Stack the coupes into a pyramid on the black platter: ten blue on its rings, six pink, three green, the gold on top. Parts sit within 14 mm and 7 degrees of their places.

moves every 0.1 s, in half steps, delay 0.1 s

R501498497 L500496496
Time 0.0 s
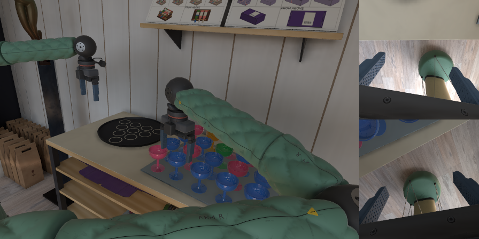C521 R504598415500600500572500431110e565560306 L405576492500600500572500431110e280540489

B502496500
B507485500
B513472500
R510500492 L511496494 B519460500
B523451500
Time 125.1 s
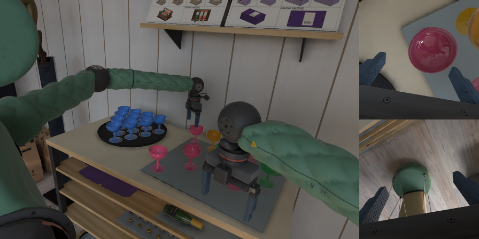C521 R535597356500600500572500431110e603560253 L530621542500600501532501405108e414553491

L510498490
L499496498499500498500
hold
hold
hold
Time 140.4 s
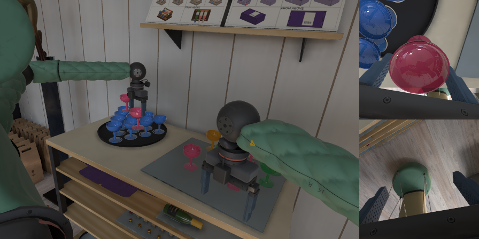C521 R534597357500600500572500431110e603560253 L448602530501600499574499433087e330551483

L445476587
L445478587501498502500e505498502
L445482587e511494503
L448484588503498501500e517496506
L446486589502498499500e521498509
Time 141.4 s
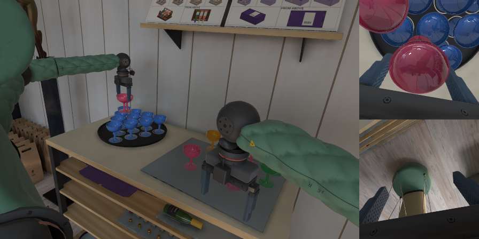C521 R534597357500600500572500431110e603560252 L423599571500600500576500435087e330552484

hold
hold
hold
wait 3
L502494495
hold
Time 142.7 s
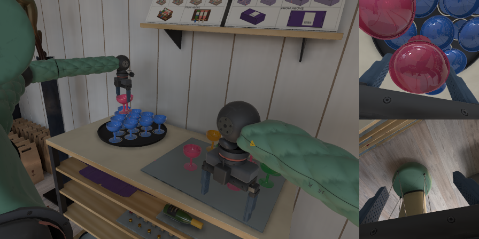C521 R534597357500600500572500431110e603560252 L423603572500600500576500435087e331553484

L500520500
L499512498
L499506498
hold
hold
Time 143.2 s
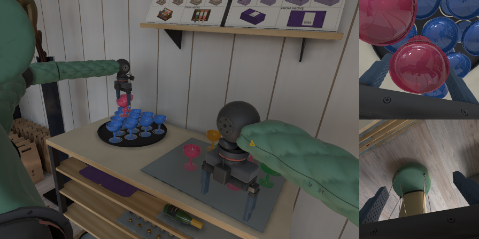C521 R534597356500600500572500431110e603560252 L423607572500600500576500435087e331554484

hold
L500498496500500500521
hold
hold
hold
L501482497
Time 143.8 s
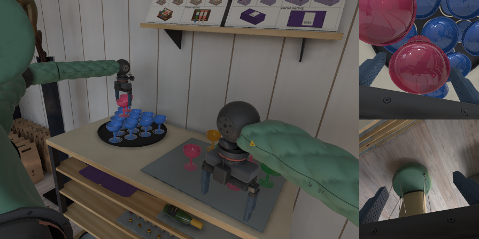C521 R534597357500600500572500431110e603560252 L423607572500600500576500435108e331554484

L501460497e519484505
L506438490e522476506
L520424478
L539436458
L562472438
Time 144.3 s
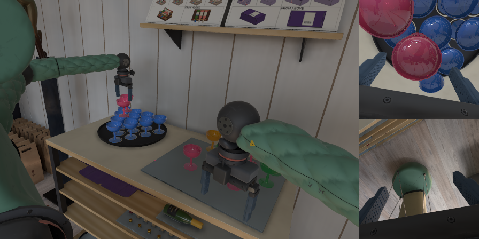C521 R534597356500600500572500431110e603560252 L426595570500600500576500435108e332550484

L576502426500502500500e531492510
L580516422500504500500e536490512
L579518420
L579518420500502500500
L582516416500502500500
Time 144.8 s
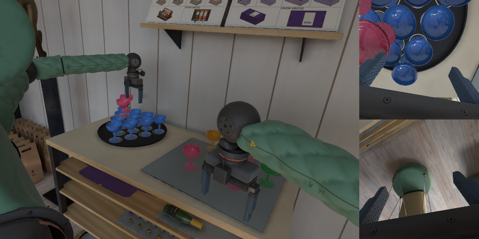C521 R534597357500600500572500430110e603560253 L446597551500600501575500434108e337548486

L583518418500502500500e552492515
L580518422499504498500e556488515
L583518418
L579518420500502500500
L583518418500504500500e573496517
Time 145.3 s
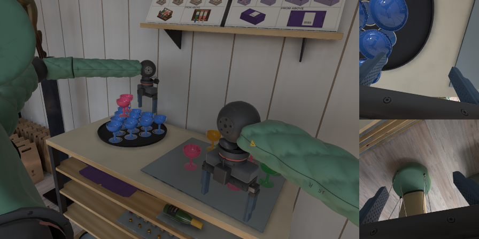C521 R534597357500600500572500430110e603560253 L470603528500600501573501432108e349547489

L579518420e574490514
L581518419
L579518420500502500500
L579518420500504500500e584500511
L581518419499504498500e589496508
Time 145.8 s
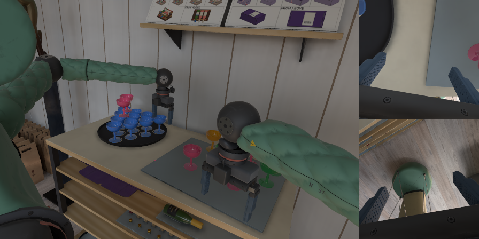C521 R534597356500600500572500431110e603560253 L492609508499600501571501430108e366545492

L581518419499504498500e592498506
L579520420e596504504
L578522423500502500500e597504501
L577524423e599504498
L573526425499502498500
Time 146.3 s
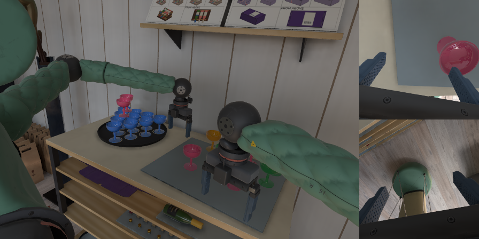C521 R535597356500600500572500431110e603560253 L512615489499600501569501428108e388544493

L560526439
L540524460
L521518477
hold
L497498499
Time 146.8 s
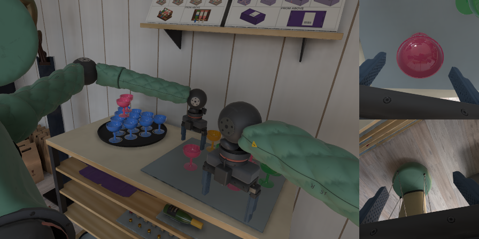C521 R535597356500600500572500431110e603560253 L524621478500600500569500428108e399546492

hold
hold
hold
hold
L494498501
L494498501
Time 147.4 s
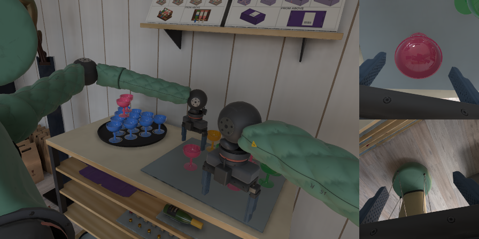C521 R535597356500600500572500430110e603560253 L524621478500600500569500428108e399546493

hold
hold
L498510501500500500496
L498524501e518512499
L497536499500502500496
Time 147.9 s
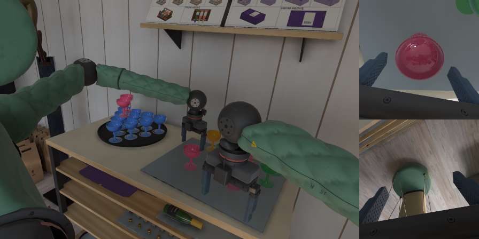C521 R535597356500600500572500431110e603560253 L524624478500600500569500428104e399547493

L497536499
L497530499500500500496
L497518499
L497506499500500500496
hold
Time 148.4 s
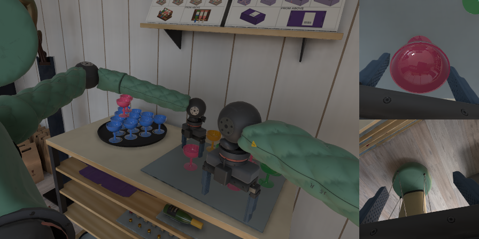C521 R535597356500600500572500431110e603560253 L524631478500600500569500427092e400550493

L497496499500500500496
hold
L497498499500500500496
L497496499
L497494499
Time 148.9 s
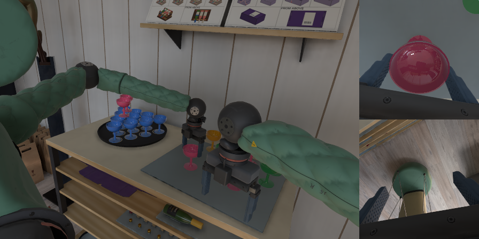C521 R535597356500600500572500431110e603560253 L524631478500600500568500427086e400550493

L497488499500500500496
L496476502
L493462504
L487442514e492478498
L477430529500502500500
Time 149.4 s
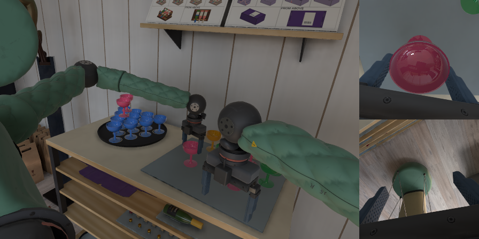C521 R535597356500600500572500431110e603560253 L522622480500600500568500427086e398547493

L462426551500506500500
L447436566500508500500
L439448579500508500500e446492502
L435460586500510500500e448496501
L435470586500512500500e451506502
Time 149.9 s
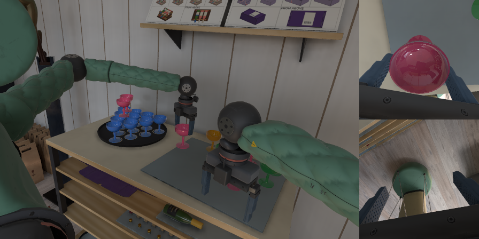C521 R535597356500600500572500431110e603560253 L509609497500600500563500422086e383543493

L435478586500512500500e455512502
L434480587502512499500e457510501
L434486584502514499500e463508500
L434486587500514500500
L434486587501514502500
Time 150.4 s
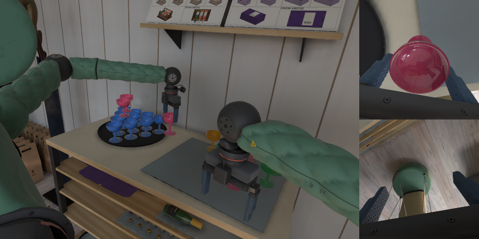C521 R534597356500600500572500431110e603560253 L490604523500600500552500415086e368544492

L433486590501514502500
L435486586500514500500e481508499
L435486589502514499500e483502498
L434484587502516499500
L434486584501516502500
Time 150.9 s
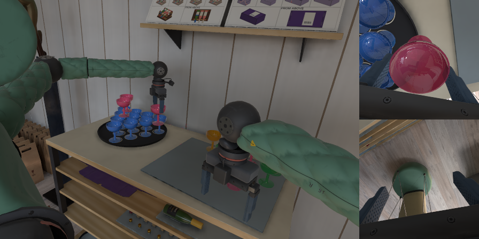C521 R534597357500600500572500431110e603560253 L474602544500600500541500409086e358547491

L435486586501514502500
L437486585502512499500e506506503
L434484587502512499500e508500502
L434484587503512501500e513502502
L436488583501512502500e523506505
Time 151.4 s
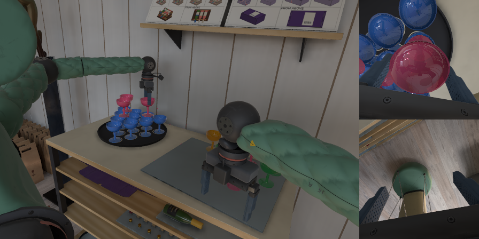C521 R534597357500600500572500431110e603560253 L457599567500600500530500405086e355548491

L438494582500510500500e525506504
L443498575502508499500
L457502555503506501500
L474506535
L489504513
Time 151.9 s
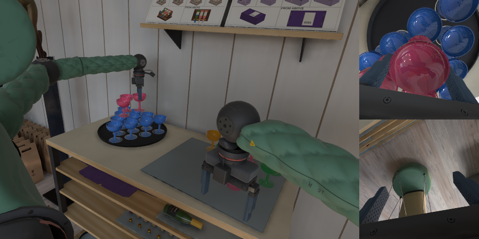C521 R534597357500600500572500431110e603560252 L444600585500600500523500403086e357549492

L496498502
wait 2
L500496496
hold
L502496495
L503494494
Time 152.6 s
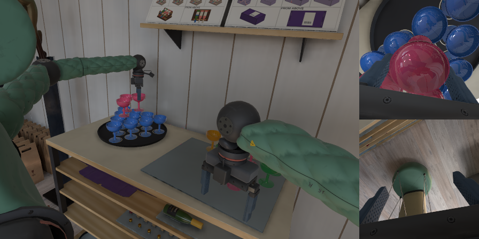C521 R534597357500600500572500431110e603560253 L443601586500600500523500403086e357550492

hold
L502494495
hold
hold
L496506497
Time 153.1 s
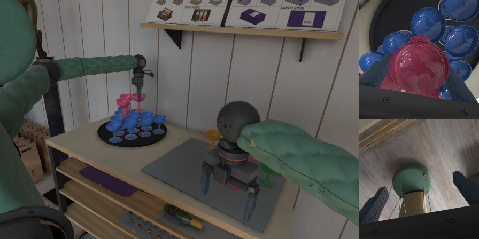C521 R534597357500600500572500431110e603560252 L444601585500600500523500403086e357550492

L495516496
L494522497
L495518496
L498514496
L500506496
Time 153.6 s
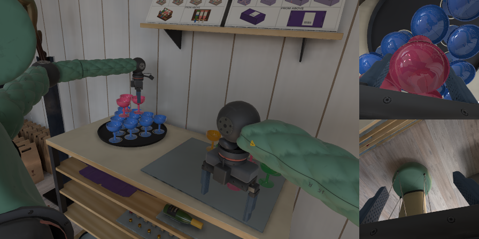C521 R534597357500600500572500431110e603560252 L443606585500600500523500403086e356552492

L500500496
hold
hold
L501498497499500498522
hold
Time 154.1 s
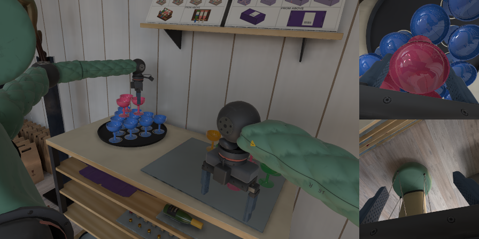C521 R534597356500600500572500431110e603560253 L443607585500600501523501403086e355552492

hold
hold
L498490496
L498472496e525488504
L502452495
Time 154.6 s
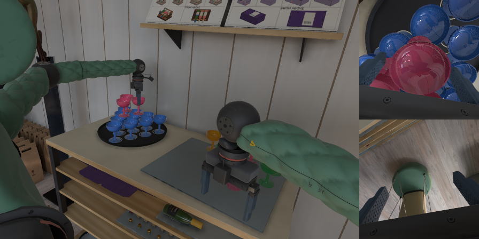C521 R534597357500600500572500431110e603560252 L443606585501600500523500403108e355551492

L514432488501498502500
L530426479501494502500
L556450465500490500500
L578482450500484500500e554490507
L588508445500480500500e559494508
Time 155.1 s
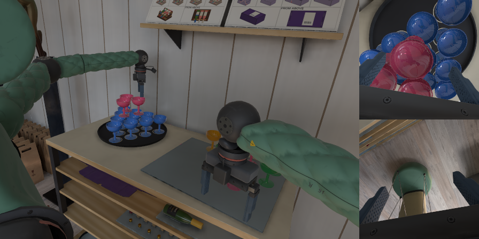C521 R534597356500600500572500430110e603560252 L452593580500600500529500404108e361546492

L591514445500476500500e564500508
L593520442500474500500e569506510
L593518442500472500500e573504508
L594516439499472498500e575502507
L592516440499470498500e575502504
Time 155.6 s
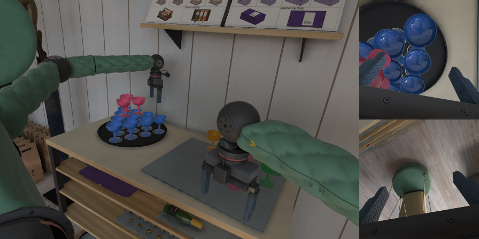C521 R534597357500600500572500431110e603560253 L476598566500600500550500413108e373545493

L592518443500470500500
L595518441500470500500
L595518441500468500500e589506499
L592518443500466500500e587506496
L592516443502466499500e591510495
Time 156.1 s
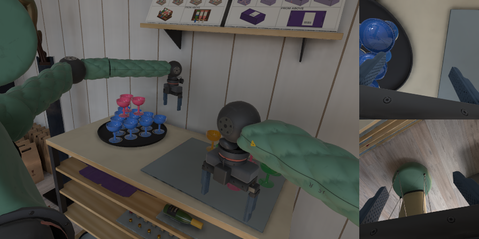C521 R535597357500600500572500431110e603560253 L504604550500600500575500433108e390545493

L593518442501466497500e595512493
L590518444499468498500e594510489
L593518442500468500500e601512485
L593516444500468500500e600516482
L591516445500468500500e599516477
